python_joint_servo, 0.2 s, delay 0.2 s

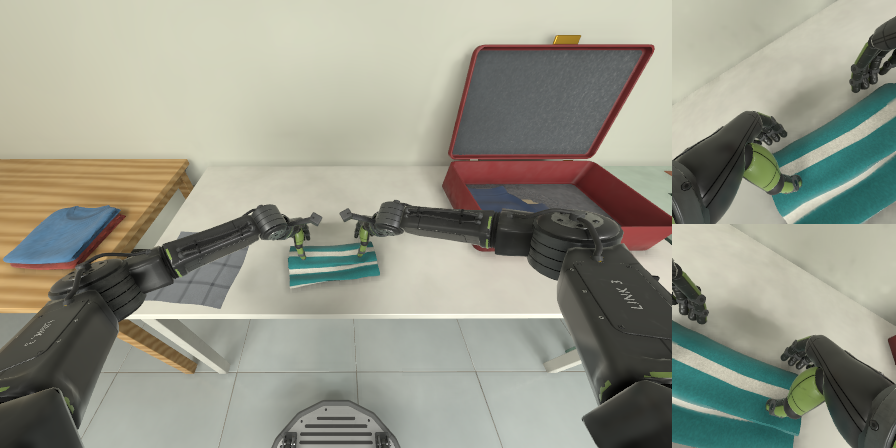R joints 78 27 -104 82 53 -46 78, 578 -73 46, -9 21 -97, 100 0 -9, 64, tips 15 7 125, 21 87 126, 4 86 125, -13 87 122, -27 88 110. L joints 60 32 -77 86 43 -58 64, 568 98 47, -8 -20 -98, -100 1 8, 64, tips 15 -7 125, 21 -86 126, 4 -87 126, -12 -87 122, -27 -89 109. Torso joints 416. Base. Head 0 46. Camera 105 0 626, 69 0 -72, 0 -100 0
right.servo_j([1.369, 0.472, -1.823, 1.424, 0.918, -0.810, 1.367])
right.gripper.move(0.064)
right.move_thumb(0.015, 0.007, 0.125)
right.move_index(0.021, 0.087, 0.126)
right.move_middle(0.004, 0.086, 0.125)
right.move_ring(-0.013, 0.087, 0.122)
right.move_little(-0.027, 0.088, 0.110)
left.servo_j([1.050, 0.558, -1.343, 1.503, 0.742, -1.013, 1.109])
left.gripper.move(0.064)
left.move_thumb(0.015, -0.007, 0.125)
left.move_index(0.021, -0.086, 0.126)
left.move_middle(0.004, -0.087, 0.126)
left.move_ring(-0.012, -0.087, 0.122)
left.move_little(-0.027, -0.089, 0.109)
torso.move(0.416)
base.move(0.000, 0.000, 0.000)
head.move(0.001, 0.801)

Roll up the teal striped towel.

right.servo_j([1.340, 0.453, -1.823, 1.374, 0.942, -0.791, 1.337])
right.gripper.move(0.048)
right.move_thumb(0.016, 0.021, 0.124)
right.move_index(0.021, 0.080, 0.125)
right.move_middle(0.004, 0.081, 0.125)
right.move_ring(-0.013, 0.079, 0.122)
right.move_little(-0.027, 0.081, 0.109)
left.servo_j([1.035, 0.538, -1.346, 1.454, 0.766, -0.997, 1.083])
left.gripper.move(0.056)
left.move_thumb(0.015, -0.012, 0.125)
left.move_index(0.021, -0.083, 0.126)
left.move_middle(0.004, -0.083, 0.125)
left.move_ring(-0.012, -0.081, 0.122)
left.move_little(-0.027, -0.083, 0.109)
head.move(0.001, 0.799)
